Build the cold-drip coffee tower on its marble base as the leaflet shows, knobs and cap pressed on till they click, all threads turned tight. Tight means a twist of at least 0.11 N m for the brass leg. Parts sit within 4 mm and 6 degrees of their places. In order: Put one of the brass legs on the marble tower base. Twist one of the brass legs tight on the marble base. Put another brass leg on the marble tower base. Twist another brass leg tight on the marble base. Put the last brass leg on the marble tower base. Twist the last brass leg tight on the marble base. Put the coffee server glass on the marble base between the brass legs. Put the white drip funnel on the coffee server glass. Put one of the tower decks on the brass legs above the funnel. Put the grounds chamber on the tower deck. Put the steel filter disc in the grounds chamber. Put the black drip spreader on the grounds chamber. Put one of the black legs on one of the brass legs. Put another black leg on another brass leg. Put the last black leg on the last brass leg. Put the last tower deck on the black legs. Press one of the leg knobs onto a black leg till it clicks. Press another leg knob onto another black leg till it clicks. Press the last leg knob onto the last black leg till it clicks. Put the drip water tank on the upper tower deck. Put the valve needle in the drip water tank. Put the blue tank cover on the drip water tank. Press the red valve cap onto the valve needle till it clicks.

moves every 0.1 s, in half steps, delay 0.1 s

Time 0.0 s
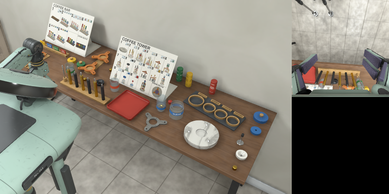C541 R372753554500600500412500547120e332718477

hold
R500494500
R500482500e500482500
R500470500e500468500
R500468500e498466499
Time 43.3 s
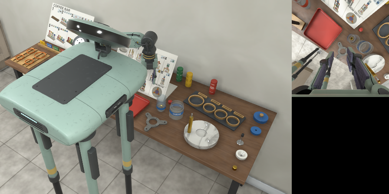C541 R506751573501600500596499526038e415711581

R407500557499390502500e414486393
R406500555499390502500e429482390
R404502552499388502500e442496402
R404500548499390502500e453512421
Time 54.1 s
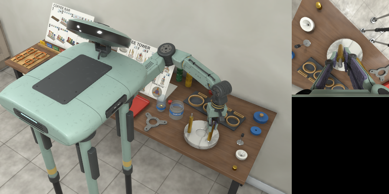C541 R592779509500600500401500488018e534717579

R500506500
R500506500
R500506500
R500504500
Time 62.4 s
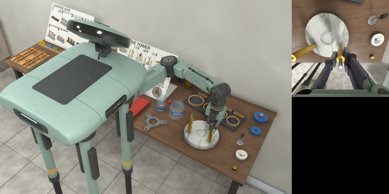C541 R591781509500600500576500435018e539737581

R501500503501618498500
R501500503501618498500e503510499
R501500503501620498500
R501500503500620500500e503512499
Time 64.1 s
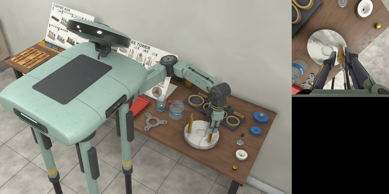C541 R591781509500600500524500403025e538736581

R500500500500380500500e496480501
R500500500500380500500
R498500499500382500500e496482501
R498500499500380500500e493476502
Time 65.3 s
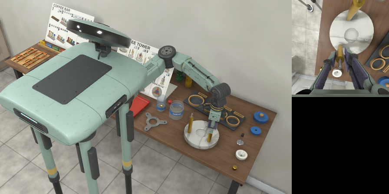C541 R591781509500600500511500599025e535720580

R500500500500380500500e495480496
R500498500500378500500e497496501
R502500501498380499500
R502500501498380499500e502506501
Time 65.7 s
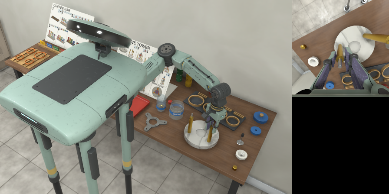C541 R591781509500600500438500578025e534718579

R500500500500380500500
R500500500500396500488
R500500500500480500500
R500500500500568500500
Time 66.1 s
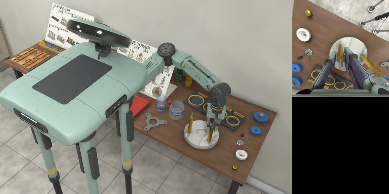C541 R591781509500600500402500519019e534717579

R500502500500612500500e506530506
R500502500500622500500
R500502500500620500493e507528504
R498500499500620500504
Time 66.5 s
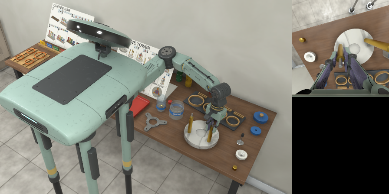C541 R592781509500600500441500581019e535722580

R497502501500622500500e505526504
R497502501500622500500
R497502501500620500500e503524503
R499502502500618500500
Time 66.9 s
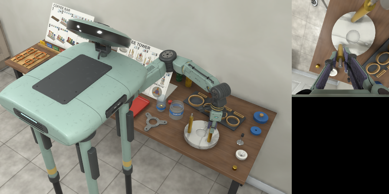C541 R592781509500600500527500596019e537728581

R499502502502618501500e504520501
R499502504502620501500
R499502504500620500500e501518503
R499502504500618500500
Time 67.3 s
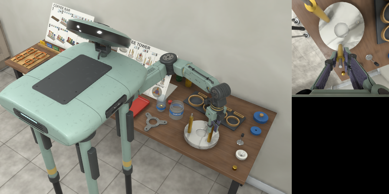C541 R591781509500600499596500529019e538734581

R499502504502618501500e502514501
R501502504502618501500
R501502503502620501500e502514501
R501502503500620500500e498484499
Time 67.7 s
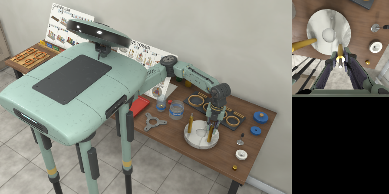C541 R591781509500600499589500454019e538737581

R501502503501620498500e495480503
R501502503501618498500
R501502503500618500500e503512499
R501502503500622500500
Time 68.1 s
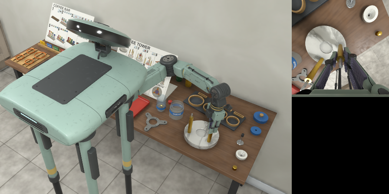C541 R591781509500600500521500402018e538736581

R501502503501622498500e503512499
R502502501501614498500
R502500501500570500500
R502500501500526500500
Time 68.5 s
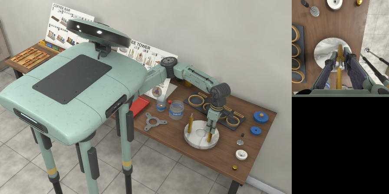C541 R591781509500600500439500421018e539739581

hold
hold
R500500500500450500510e497488501
R500500500500400500505
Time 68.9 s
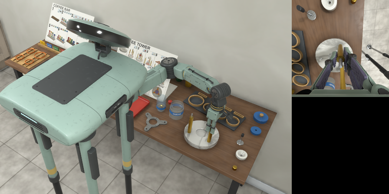C541 R591781509500600499440499420019e539740581

R500500500500380500500e498484499
R500502500500382500500
R499500502500380500500e495482503
R500500500500380500500
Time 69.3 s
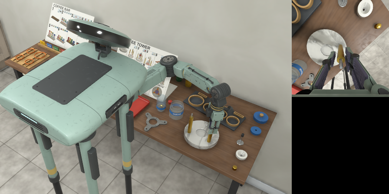C541 R591782510500600500535500406029e538736581

R500500500500382500500e496478501
R500500500500378500500
R500498500500378500500e496478499
R498500499499382502500
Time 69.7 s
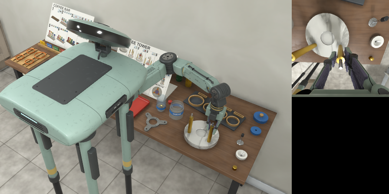C541 R591782509500600500591500458024e537732581

R500500500500380500500e496478499
R500500500500382500500e494474500
R500500500500380500500
R500500500498380499500e494476498
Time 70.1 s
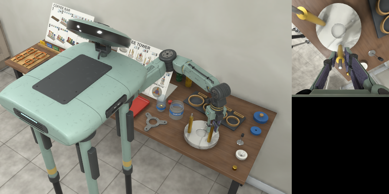C541 R591782509500600500585500553024e536727581

R500500500500378500500
R500498500500380500500e493470496
R500500500500380500500
R500500500498380499500e491468495
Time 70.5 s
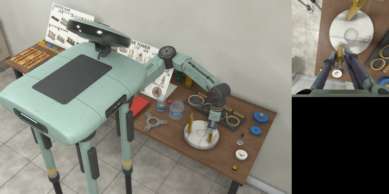C541 R591782509500600500510500599024e535721580

R500500500498382499500
R500500500500380500500e500498500
R500500500500382500500
R503500499500378500500e502504501
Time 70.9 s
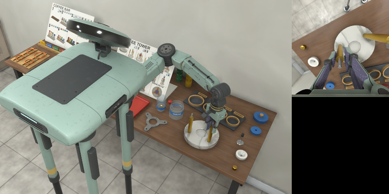C541 R591782509500600500430500571024e534718580

R500500500500380500500
R500500500500398500488
R500500500500478500500
R500500500500566500500
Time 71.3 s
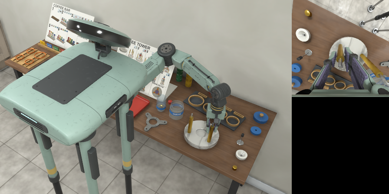C541 R591781509500600500402500519020e534717579

R500500500500612500500
R500500500500620500500e506532506
R500500500500622500500
R498500499500622500504e505526504
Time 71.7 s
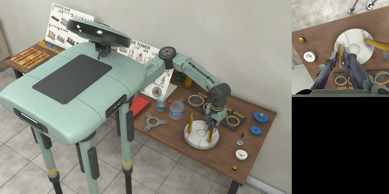C541 R592782509500600500441500581019e536723580

R497500501500618500500
R497500501499620502500e503522503
R497500501500620500500
R497500501500620500500e504520501
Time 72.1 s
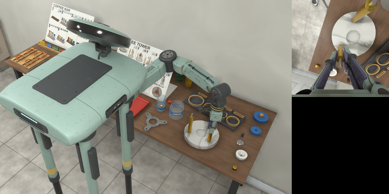C541 R592782509500600500525500597019e537729581

R499500502502622501500
R499502502502622501500e504518499
R499500504500620500500
R499502504500618500500e502516501
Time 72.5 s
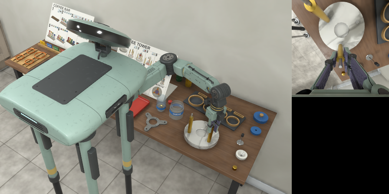C541 R591782509500600499595500530019e538734581

R499502504502620501500
R501502503503620499500e502514501
R501502503501622498500e503510499
R501502503500622500500e498484499
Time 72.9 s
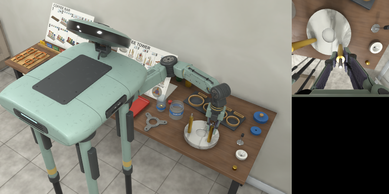C541 R591782509500600500589500455018e539737581

R501502503500622500500e495482503
R501502503501618498500
R501502503501618498500e502516501
R501500503500618500500
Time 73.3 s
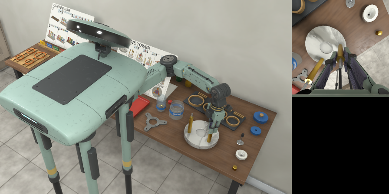C541 R591782509500600500510500400018e538737581

R502502501500622500500e503510499
R502502501500614500500
R502500501500572500500
hold
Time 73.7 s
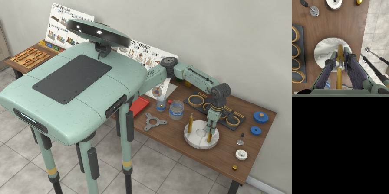C541 R591782509500600500441500419018e539739581

hold
hold
R500500500501450498510
R500500500501400498506e494484504
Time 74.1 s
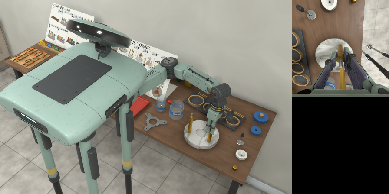C541 R591782509500600500440500420018e539739580

R499500502500380500500
R500500500500380500500e494484504
R500502500500382500500
R500500500500378500500e495482503
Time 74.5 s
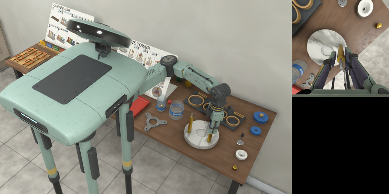C541 R591782510500600500534500406025e538736581

R498500499498380499500
R500500500500380500500e496480501
R500500500499380502500
R501498498500378500500e496478499
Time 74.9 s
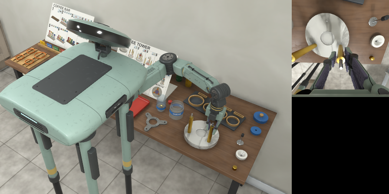C541 R591782510500600500591500458025e537733581

R500500500500380500500e493476502
R500500500500382500500
R500500500500380500500e494476500
R500500500500382500500
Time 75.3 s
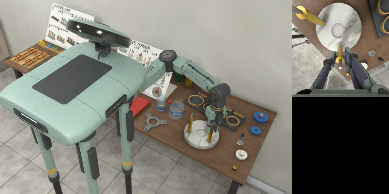C541 R591782509500600500590500544025e537728581

R500500500500378500500e492472499
R500500500498380499500
R500500500500382500500e493470496
R500500500500380500500
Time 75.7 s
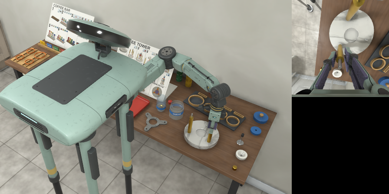C541 R591782509500600500521500598025e535723581

R500498500500382500500e491468495
R500500500498380499500e498494499
R500498500498380499500
R500500500499380502500
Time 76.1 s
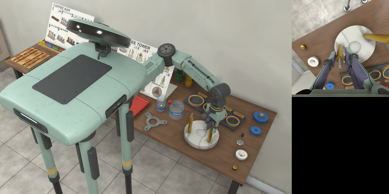C541 R591782509500600500437500578025e534718580

R500500500500382500500e503502497
R500500500500396500485
R500502500500480500500
R500500500500568500500
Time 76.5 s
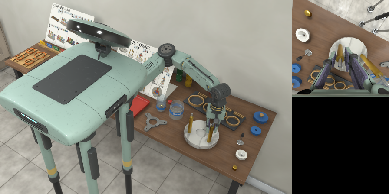C541 R591782509500600500402500520021e534719580

R501500498500610500500e506530506
R500500500500622500500
R498500499500622500500e504528506
R498500499500622500500
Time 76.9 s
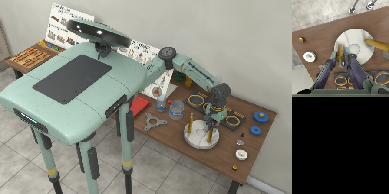C541 R592782509500600500451500587019e536725581

R497500501500618500500e506522500
R497500501500622500500
R497500501500620500500e503522503
R497500501500620500500
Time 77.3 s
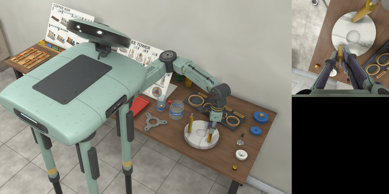C541 R592782509500600499536500593018e537730581

R497500501502620501500e504518499
R499500504502620501500
R499500504500620500500e502514501
R499500504500620500500
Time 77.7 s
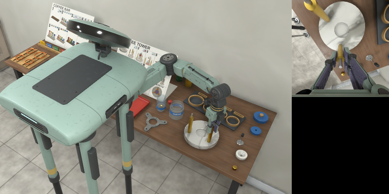C541 R591782509500600499596500530018e538735581

R499500504502618501500
R501500504503620499500e502516501
R501500504501622498500e500502500
R501500504500622500500e495480503
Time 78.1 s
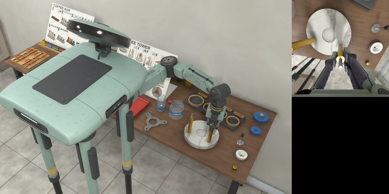C541 R591782509500600499583500445018e539738581

R501500503500620500500e495480503
R501500503501620498500
R501500503501622498500e502516501
R501500503501614498500
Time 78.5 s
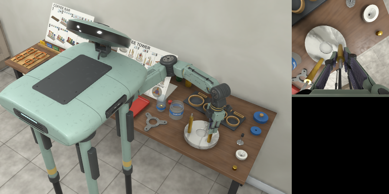C541 R591782509500600499509499400018e538737581

R502500501500592500500e503510499
R499500502502568501500
R499500502500536500500
hold
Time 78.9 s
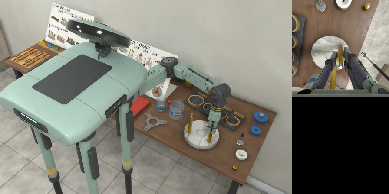C541 R591782509500600500460500408018e539739581

hold
R500500500500500500500
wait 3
R500500500500500500512
hold
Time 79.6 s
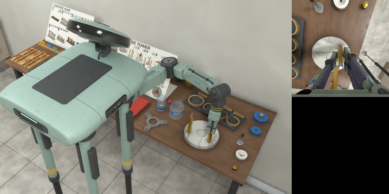C541 R591782509500600499459499409018e539739581

hold
hold
R500498500
R499488502e495478503
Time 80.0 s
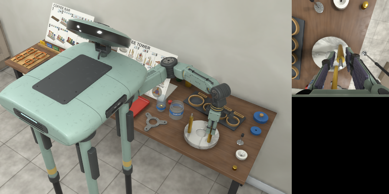C541 R591782509500600499459499409030e539739581

R499472502e494452498
R499444502e496444492
R500418500e497448491
R492414504500498500500e492448493
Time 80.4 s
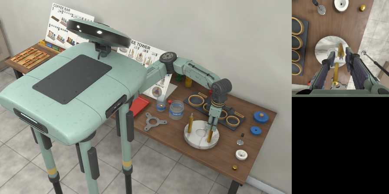C541 R591773510500600500459500409030e538731581

R483418513502492501508e477430501
R460432531500476500500e453434522
R434444552500458500500e428450545
R409460571500442500500e406466561
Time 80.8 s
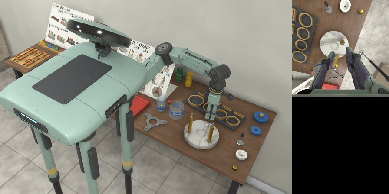C541 R583756516501600500476500403038e528716585

R392472584499428502500e379474571
R383484591499416502500e358478571
R377494596499408502500e340482560
R378500594499404502500e329486546
